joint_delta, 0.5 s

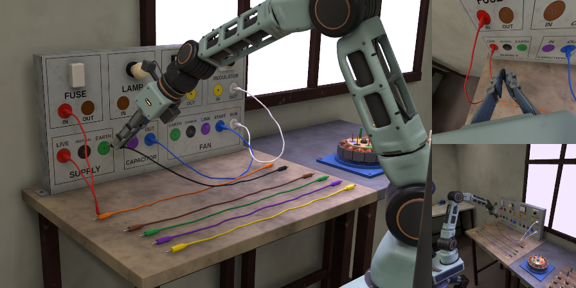R joints -34 19 -24 98 38 23 -38, 668 200 153, 64 28 -71, 39 -92 -1, 11. Torso joints 220. Base. Camera -421 831 504, 74 -62 -28, -64 -77 2

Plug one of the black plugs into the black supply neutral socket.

R301668275369381517899489 B500500500
